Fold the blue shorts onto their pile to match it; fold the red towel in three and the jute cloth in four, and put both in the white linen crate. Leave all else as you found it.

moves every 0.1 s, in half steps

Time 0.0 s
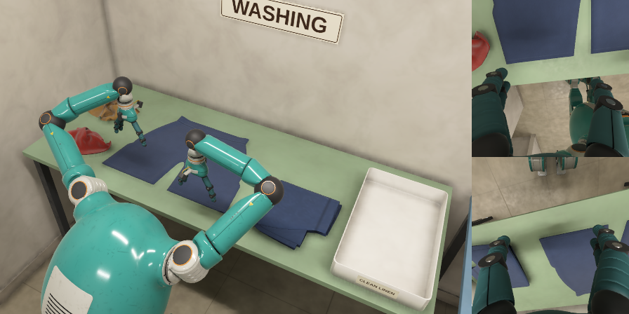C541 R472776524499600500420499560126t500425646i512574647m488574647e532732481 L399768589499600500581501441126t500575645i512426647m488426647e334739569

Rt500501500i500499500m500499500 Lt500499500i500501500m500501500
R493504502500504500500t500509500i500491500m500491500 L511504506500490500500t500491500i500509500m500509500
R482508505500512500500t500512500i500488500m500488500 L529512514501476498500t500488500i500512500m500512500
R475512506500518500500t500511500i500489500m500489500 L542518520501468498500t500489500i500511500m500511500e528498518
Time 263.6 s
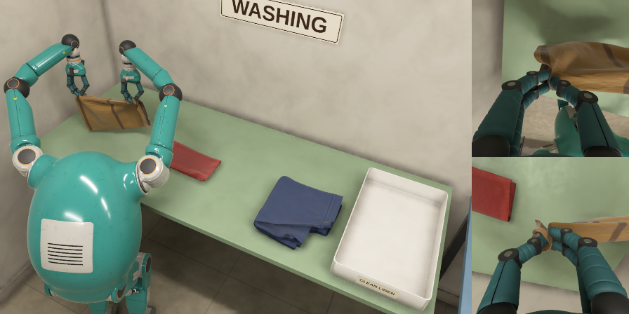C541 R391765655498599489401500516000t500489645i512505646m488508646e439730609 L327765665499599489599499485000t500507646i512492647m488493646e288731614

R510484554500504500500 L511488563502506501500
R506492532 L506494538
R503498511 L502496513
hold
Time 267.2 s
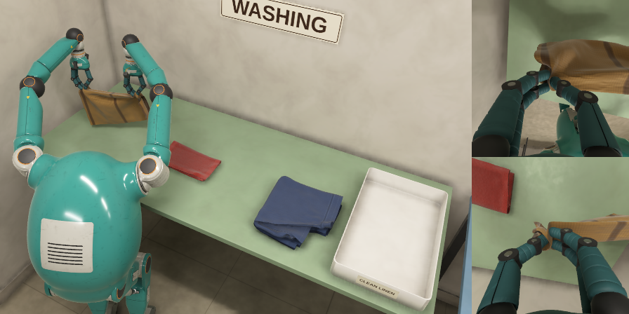C541 R392763662498599489402500518000t500489645i512505646m488508646e431731610 L329763674498599489598500482000t500507646i512492647m488493646e300732617

hold
hold
hold
hold
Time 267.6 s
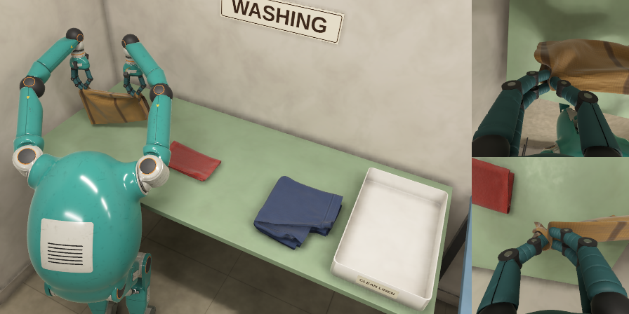C541 R392763662498599489402500518000t500489645i512505646m488508646e431731610 L329763674498599489598500482000t500507646i512492647m488493646e300732617

hold
hold
hold
hold
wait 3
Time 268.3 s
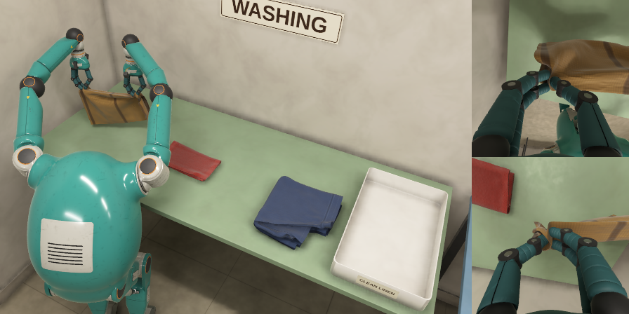C541 R392763662498599489402500518000t500489645i512505646m488508646e431731610 L329763674498599489598500482000t500507646i512492647m488493646e300732617

R501520498 L498520499
R501538498 L499538497497500501500
R503544499498500499500 L499544497
R501540498 L501540498
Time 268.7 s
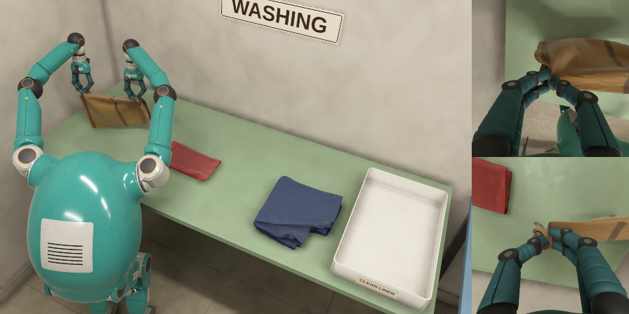C541 R392769662498599489402500518000t500489645i512505646m488508646e435734611 L329769674498599488598500482000t500507646i512492647m488493646e297734618

R499534496497500501500 L499534496498500499500
R500530494 L498530493
R499528489 L497528491
R498526487498500499500 L496524486497500501500
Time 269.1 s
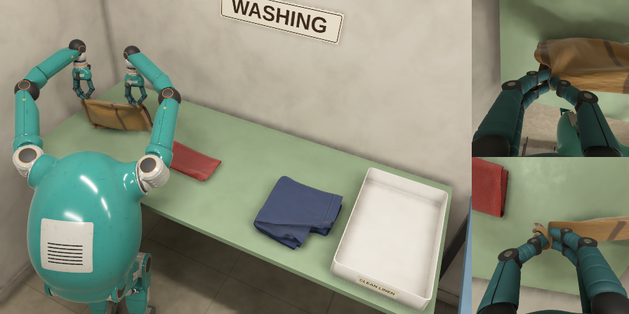C541 R392776661497599488402500518000t500489645i512505646m488508646e439737612 L328776672498599488598500482000t500507646i512492647m488493646e292737618

R497522482e515502501 L495522484
R498520480497500501500e517500499 L495520482
R498518480 L496518480498500499500
R498518480498500499500 L496518480
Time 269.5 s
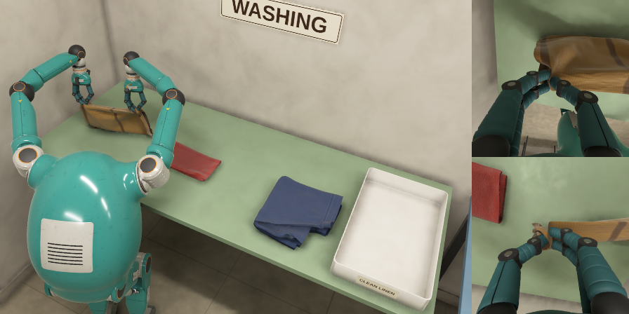C541 R391781657497599486402500518000t500489645i512505646m488508646e443738612 L328781668498599486598500482000t500507646i512492647m488493646e287739617

R496518480498500499500 L494518479497500501500
R497518478 L494518479
R497516476497500501500 L495516477
R497514478 L495514477498500499500
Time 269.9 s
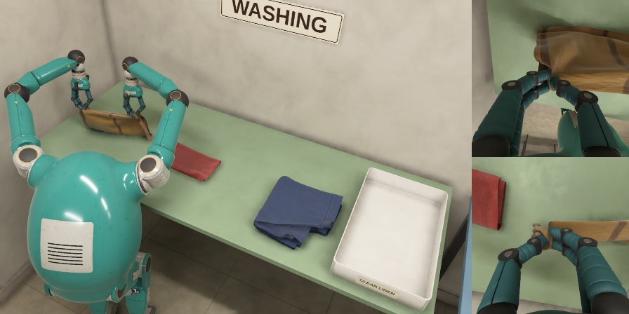C541 R390785652497599485402500518000t500489645i512505646m488508646e447740612 L327785663497599485598500482000t500507646i512492647m488493646e282740615

R496508486 L496508486
hold
hold
R502500501
hold
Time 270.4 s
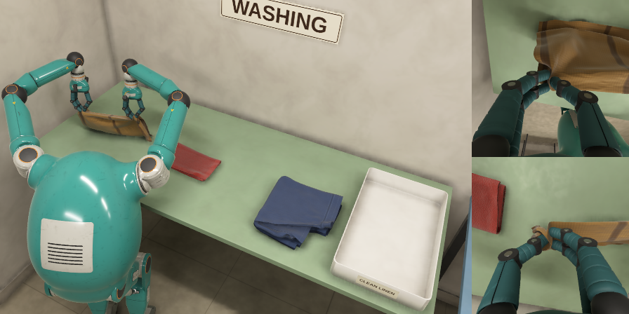C541 R390786650497599485402500518000t500489645i512505646m488508646e448740611 L326786662497599484598500482000t500507646i512492647m488493646e280740615

hold
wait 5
R498504480 L495504482e485492489
R494510462 L493508464
R492512455 L491510457
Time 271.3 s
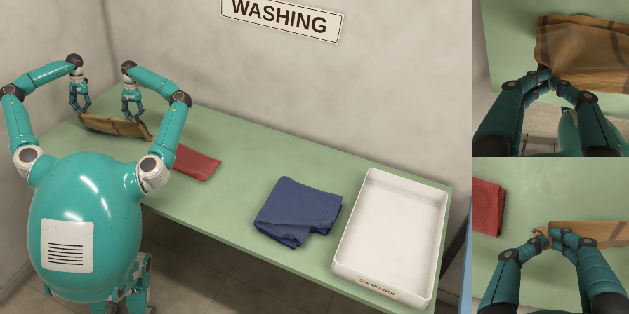C541 R389787646497599485402500518000t500489645i512505646m488508646e450740611 L326787658497599484598500482000t500507646i512492647m488493646e277739613

R493514458e520494492 L491514457
R494516460 L491516457
R495516458 L491518457
R493518458 L490518459
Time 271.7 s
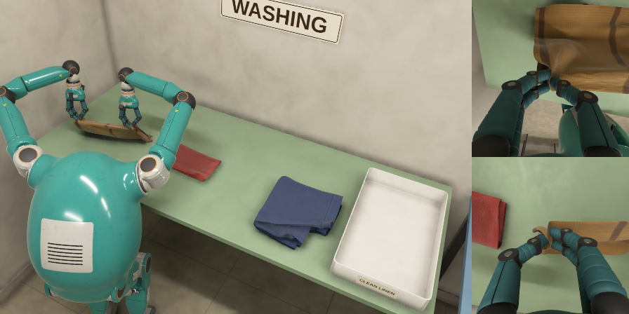C541 R387790637497599485402500518000t500489645i512505646m488508646e454740609 L324790649497599484598500482000t500507646i512492647m488493646e270740608

R492520460 L492520460500500500500
R494524460501500498500 L492522460502500501500
R494526460503500499500 L490526459
R493528458503500499500 L490528459503500499500
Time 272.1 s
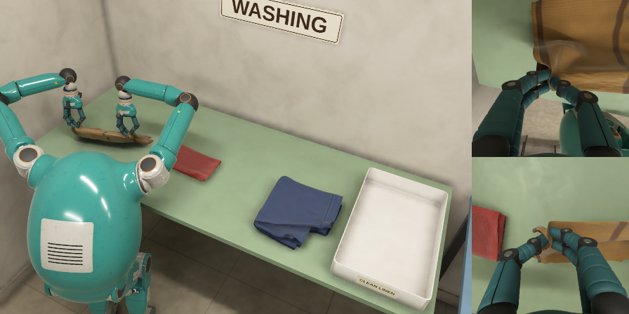C541 R386795628498599486402500518000t500489645i512505646m488508646e457741609 L322795640497599486598500482000t500507646i512492647m488493646e264742604

R493530458503500499500e509500497 L490532459504500499500
R494532460503500499500e509500497 L492532460504500499500
R495532463503500499500e504502499 L492532461503500499500
R495534465503500499500 L491532463503500499500
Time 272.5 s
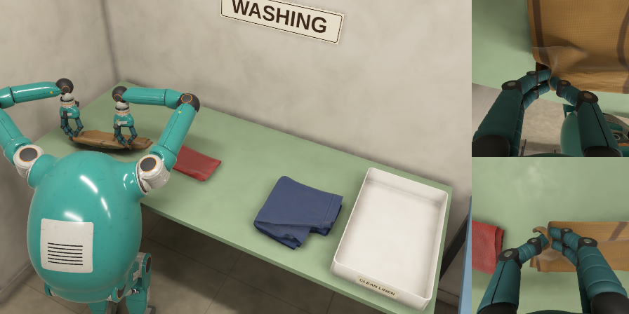C541 R384802619498599489402500518000t500489645i512505646m488508646e458741609 L321802631498599488598500482000t500507646i512492647m488493646e258743600

R494532467504500499500 L492532466504500499500
R494532467504500499500 L492530466504500499500
R494532467504500499500 L492530466504500499500
R494532467504500499500 L492530466504500499500
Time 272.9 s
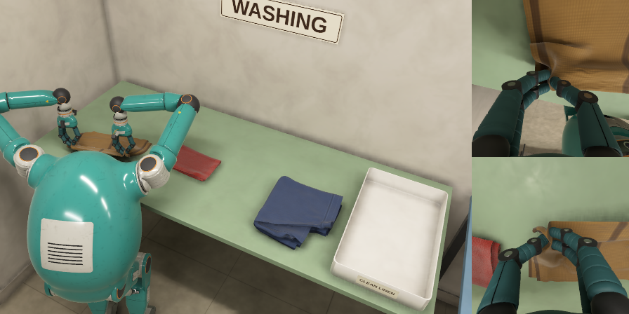C541 R383809612498600492402500518000t500489645i512505646m488508646e458743609 L320809624499600492598500482000t500507646i512492647m488493646e254745596

R495530469505500497500 L493528470506500500500
R496526473505500497500 L494526473506500500500
R497524478504500499500 L495524477504500499500
R497522482504500499500 L495520482504500499500
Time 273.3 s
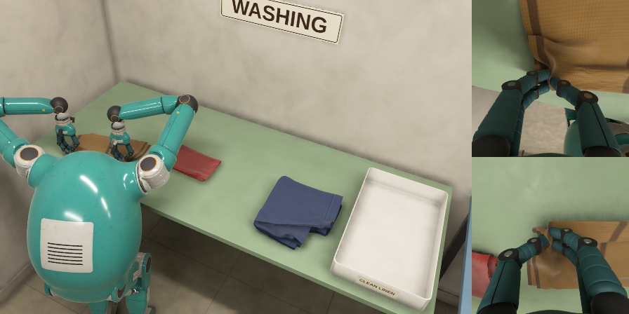C541 R382815606499600496402500518000t500489645i512505646m488508646e456744610 L319814618499600496598500482000t500507646i512492647m488493646e251747592

R499520485 L495518484
R498518487503500499500e493496502 L496516486503500499500
R499516489503500499500 L496516488503500499500e495498490
R499514489503500499500 L497514491504500499500
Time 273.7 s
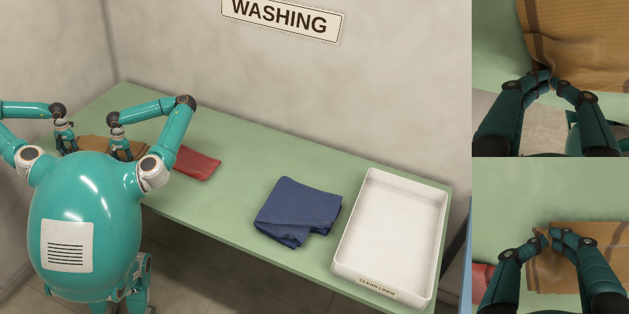C541 R381819603500600498402500518000t500489645i512505646m488508646e454744611 L318818615500600498598500482000t500507646i512492647m488493646e249747590

R500510494503500499500 L498510493
R501506498
hold
R501502498
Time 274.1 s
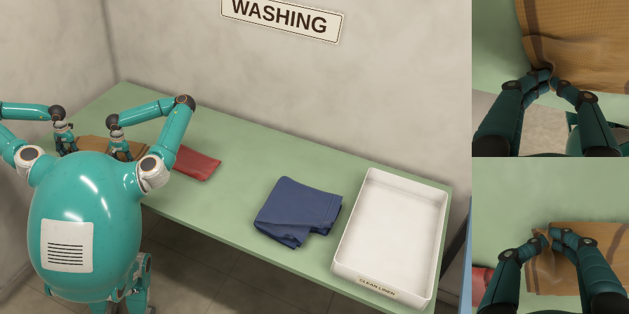C541 R381820603500600500402500518000t500489645i512505646m488508646e453744611 L318819614500600500598500482000t500507646i512492647m488493646e249747590

hold
hold
R504502499t500517492 L496502501t500480489i500515493m500513494
R506502500t500508495i500495496m500495496 L494502500t500489493i500507496m500505497
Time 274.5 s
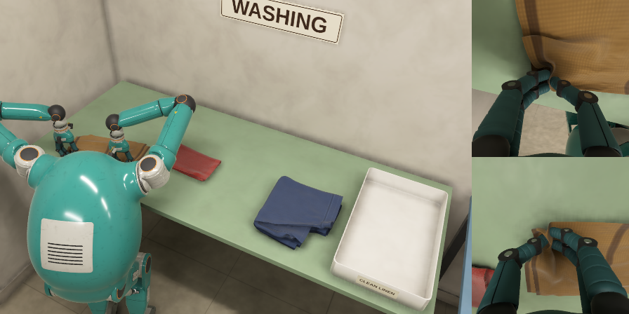C541 R381820602500600500402500518000t500490645i512506646m488508646e453744611 L318819614500600500598500482000t500508646i512492647m488493646e249747589

R506504500t500492500i500512500m500510500 L493502502t500509498i500491499m500489500
R509504499t500481501i500522500m500521500 L493502502t500522500i500479500m500479501
R509502499t500477502i500523501m500523501 L493502502t500524500i500477500m500476501
Rt500479501i500522501m500521501 L494500500m500484501
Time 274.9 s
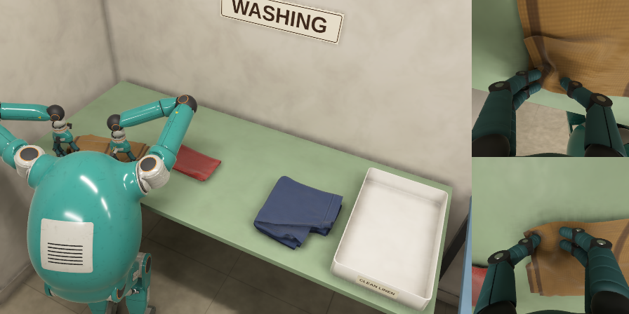C541 R383820602500600500402500518034t500473645i512524646m488525646e455744611 L316820614500600500598500482036t500528646i512475646m488474646e248748589

R504502501t500485500i500516500m500516500 L494500500t500507500i500490500
R506502500t500490500i500512500m500511500 L495502503m500498500
Rt500496500i500504500m500504500 L495502503i500499500
R504502499t500508500i500492500m500493500 L496500501
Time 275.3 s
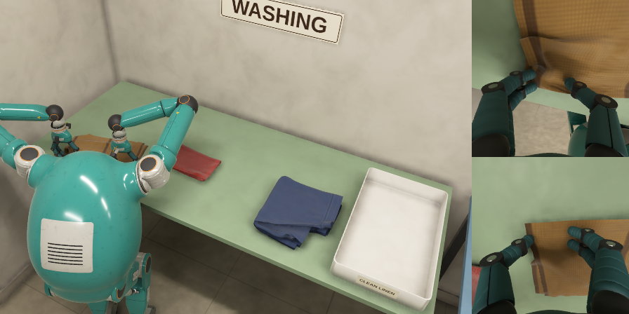C541 R383820602500600500402500518053t500465645i512535646m488535646e456744611 L315820615500600500598500482044t500531646i512470646m488471646e247748587

R506502500t500517497i500485498m500485498 L494500500i500500501m500499500
R506502500t500521495i500481497m500481497 L493500502
R506502500t500516495i500484497 L495500503
R504500499t500507499i500491499m500492499 L496500501
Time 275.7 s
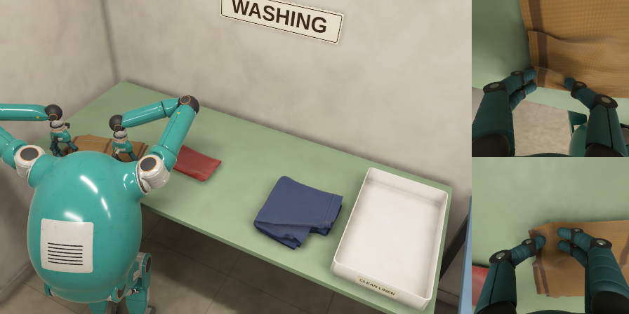C541 R385820602500600499402500518014t500486640i512517644m488517643e457744610 L314819615500600499598500482044t500531646i512471647m488470646e247748586

R504500499t500500502i500497501m500497501 L494502500
R504500499t500497503m500500502 L494502500
Rt500497503i500501502 L497500501
R502500501t500497502 Li500498500
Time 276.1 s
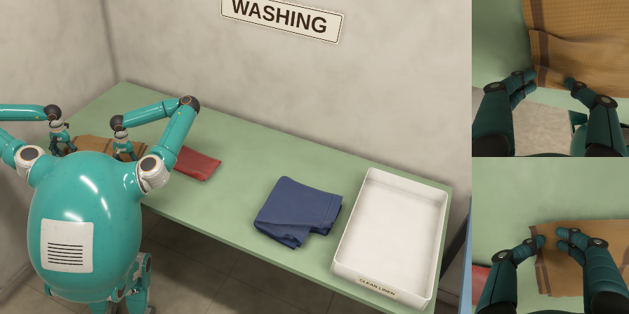C541 R386820602500600499402500518015t500484643i512516645m488516645e458744610 L313819615500600499598500482043t500531646i512471647m488470646e246748585

Rm500501501
Li500497500
Rt500498501
Ri500501501
Rt500497501
Rm500501501
R500500500 Lt500503500i500495500m500496500
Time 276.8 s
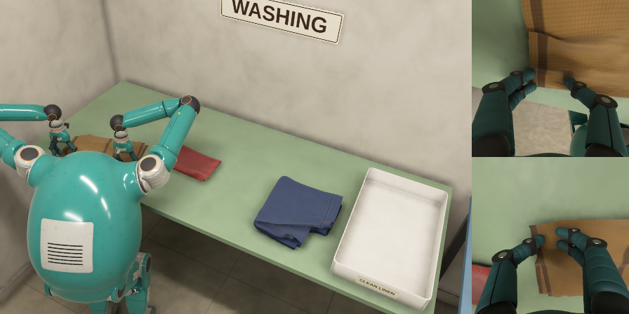C541 R386820602500600499402500518017t500482644i512516646m488517646e458744610 L313819615500600500598500482044t500531646i512470646m488470646e246748586

R500492500t500494501i500505501m500504501 L500490500t500506500i500491500m500494500
R500480500t500487502i500513501m500512501 L500480500i500491500
R500474500t500483501i500518500m500517500 L500474500i500496500
R500474500t500486500i500516500m500516500 L500474500i500501500
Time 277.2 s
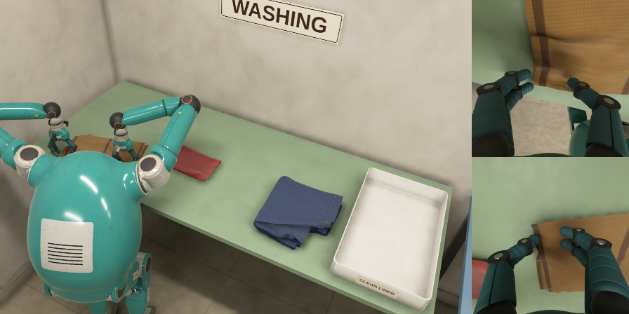C541 R386817602500600499402500518038t500471646i512526647m488526647e459743609 L313816615500600500598500482056t500537646i512462646m488465646e246747585

R497476501m500510500 L507474511
R493478502 L516474522
R489478503 L534476545
R484478503 L548476566
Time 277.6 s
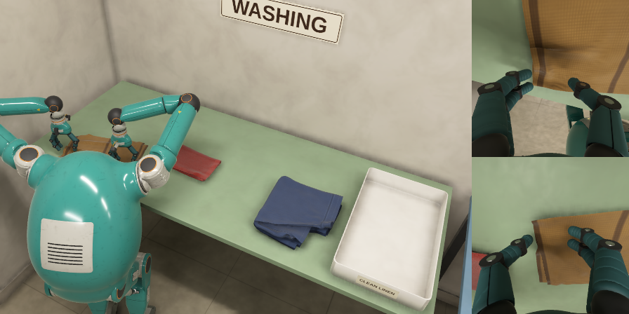C541 R385812602500600499402500518055t500463645i512535647m488535647e458740608 L315811618500600500598500482056t500537646i512463647m488464646e249746590

R477482505 L560478579e563484571
R473484506 L566480581e570484569
R468488506 L565488572e568492562
R465492505 L561496558e561498552
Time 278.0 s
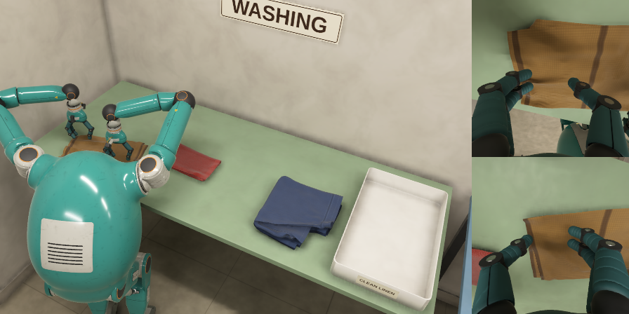C541 R379808603500600499402500518055t500463645i512536647m488536647e452738610 L330806637500600499598500482056t500537646i512464647m488464646e264743605

R456494507 L562500543e558496542
R449496508 L565500532e559498538
R439498512 L570500523
R430498513502500501500e430496509 L575502516
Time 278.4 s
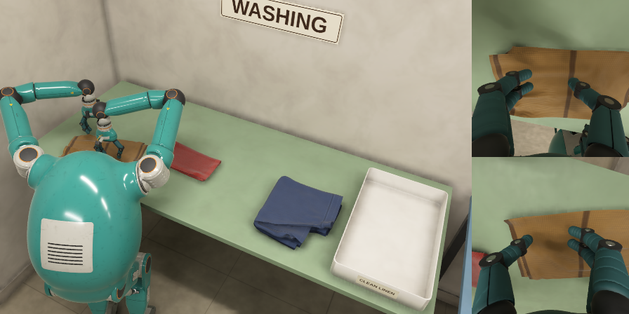C541 R368807605500600499402500518055t500463645i512536647m488536647e441738612 L344806645499600499598500482056t500537646i512464647m488464646e277743614

R422500512e422496506 L578506511
R420500512e423502504 L577506504
R447500508 L551504500
R480500502
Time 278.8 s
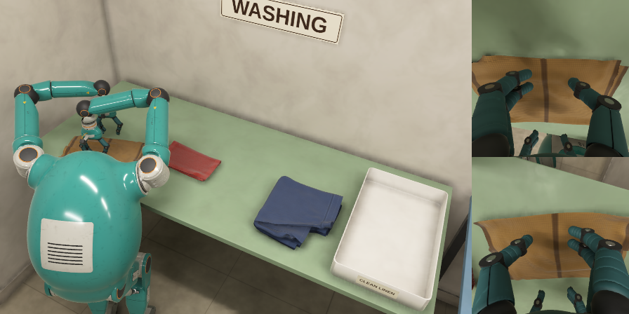C541 R352807607501600500402501518055t500463645i512536647m488536647e426738613 L359807647499600499598501482056t500537646i512464647m488464646e291743620

L502498501
L500500500
R499502502 L500502500
R496516501 L493516502
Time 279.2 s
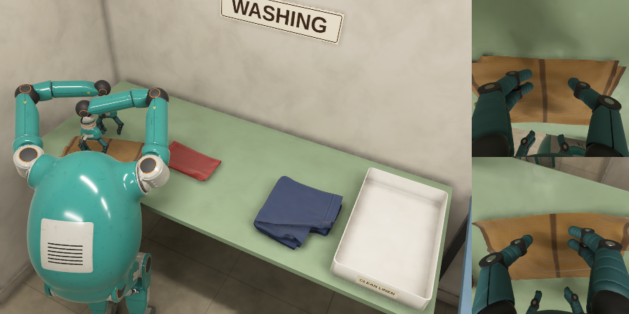C541 R352807607500600500402500518055t500463645i512536647m488536647e426738613 L359807647500600500598500482056t500537646i512464647m488464646e291743620

R489532501 L487532502
R487538500500498500500 L483538501
R489536501 L485534501
R494530500 L491528501
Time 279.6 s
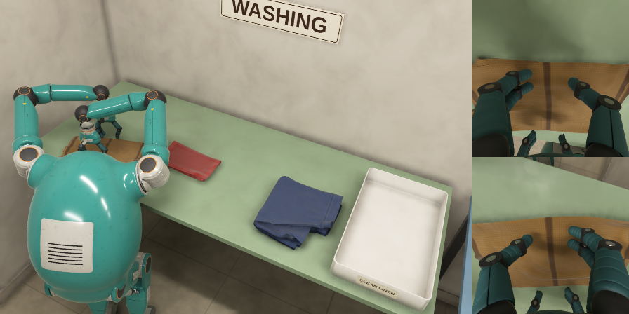C541 R350813607500600500402500517055t500463645i512536647m488536647e423742614 L357813647500600500598500482056t500537646i512464647m488464646e288747620

R496524499 L496522501500498500500
R498518499 L498518499
R498516499 L500516500
R500514500 L500512500
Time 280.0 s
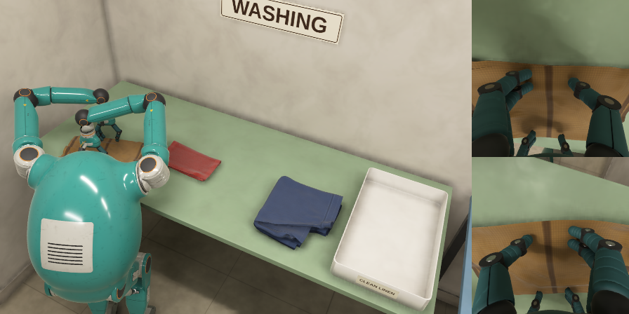C541 R349818607500600500402500518055t500463645i512536647m488536647e422745615 L356818647500600500599500483056t500537646i512464647m488464646e288749621

R500512500 L500510500
R500508500e498498499 L501508498
R500508500 L501506498
L500506500
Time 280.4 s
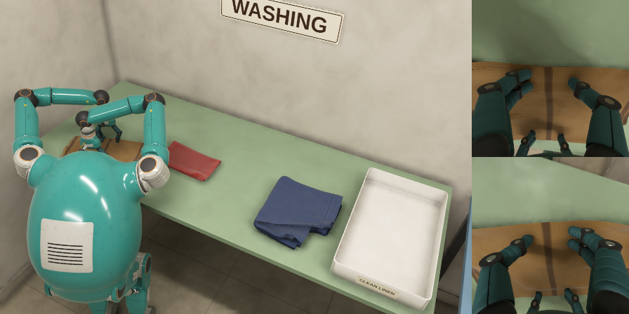C541 R349820607499600500402499518055t500463645i512535646m488535646e422745615 L356819647500600500599500483056t500537646i512464646m488464646e288749621

Rm500501500
hold
Rm500502500
Rt500503500i500497500m500497500 Lt500496500i500503501m500503501
Rt500505500i500495500m500496500 Lt500495500i500505500m500505500
Lt500495500
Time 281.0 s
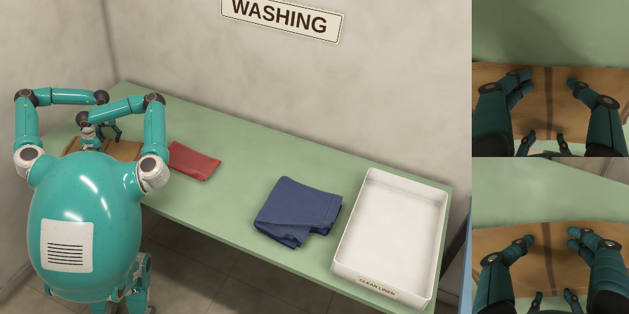C541 R349820607499600500402499517050t500466645i512533646m488533646e422745615 L356819647499600500599501483051t500534646i512465646m488466647e288749621

Rt500505500i500495500m500496500 Lt500495500i500505500m500505500
Rt500505500i500496500m500496500 Lt500495500i500505500m500505500
Rt500505500i500496500m500496500 Lt500495500m500505500
Rt500505500i500496501m500496501 Lt500494500i500504501m500505500
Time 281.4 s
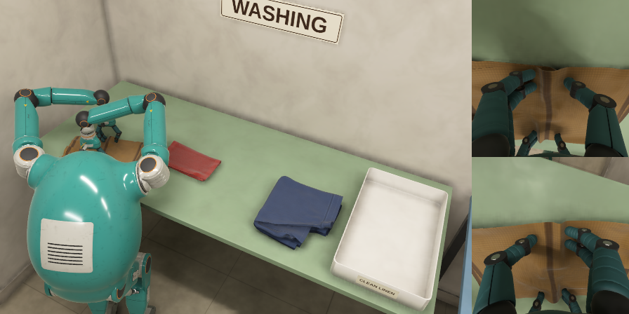C541 R349820607499600500402499517043t500470645i512530646m488531646e422745615 L356819647499600500599501483043t500530646i512469646m488470647e288749621

Rt500505500i500496501m500496501 Lt500494500i500504501m500505500
Rt500505500i500496500m500496500 Lt500494500i500504501m500505500
Rt500505500i500495500m500495500 Lt500494500i500505500m500505500
Rt500505500i500495500m500495500 Lt500494500i500505500m500505500
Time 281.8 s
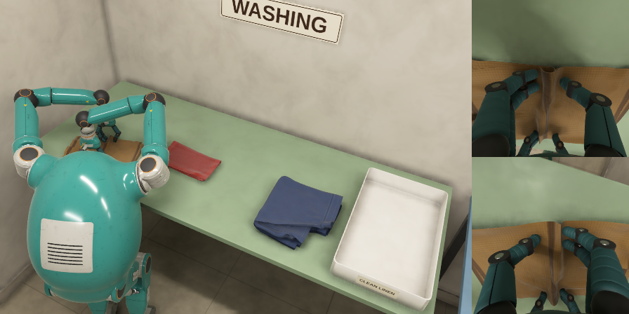C541 R349820607499600500402499517034t500476645i512526646m488527646e422745615 L356819647500600500599500483032t500524646i512473647m488475647e288749621

Rt500505500 Lt500494500i500505500m500505500
Rt500505500i500496500m500496500 Lt500494500i500505500m500505500
Rt500505500i500496500m500496500 Lt500494500i500505500m500505500
Rt500505500i500496500 Lt500494500i500504500m500505500
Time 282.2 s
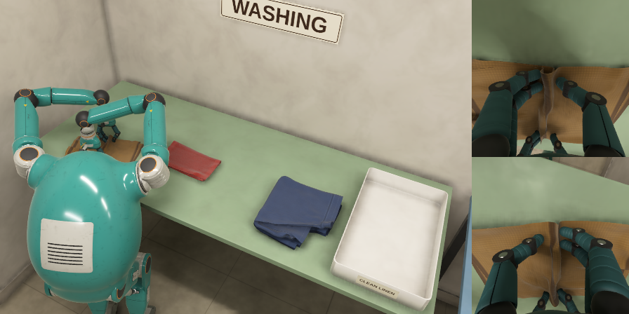C541 R349820607499600500402499517023t500482646i512522646m488522646e422745615 L356819647500600500599500483020t500517646i512478646m488481647e288749621

Rt500505500i500496501m500496501 Lt500494500i500504500m500505500
Rt500505500i500496501 Lt500494500i500504500m500505500
R502506501t500505500m500496501 Lt500494499i500504500m500505500
Rt500506500i500495500m500495500 Lt500494499i500504500m500505500
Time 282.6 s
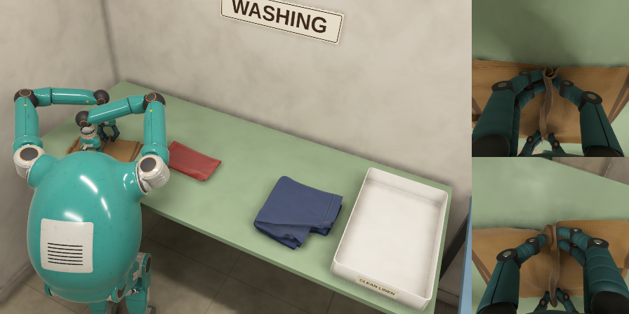C541 R349820607499600500402499517015t500487646i512518647m488519647e422745615 L356819647500600500599500483010t500511646i512482646m488486647e288749621

Rt500506500i500495500m500495500 Lt500494499i500505500m500506499
Rt500506500i500495500m500495500 Lt500495500m500506500
Rt500506499i500495500m500495500 Lt500495500i500505500m500506500
Rt500507499i500495500m500495500 Lt500500499i500505500m500505500
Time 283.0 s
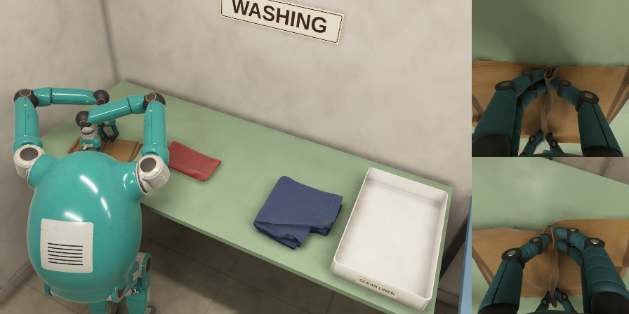C541 R349820607499600500402499517005t500492646i512514647m488515647e422745615 L356819647500600500599500483004t500508646i512485647m488489648e288749621

Rt500507499i500495500m500495500 Lt500500499i500505500m500507499
Ri500495500m500495500 Li500506500m500508499
Rt500501499i500494500m500494500 Li500506500
Rt500503498i500498499m500498499 Li500506500m500502499
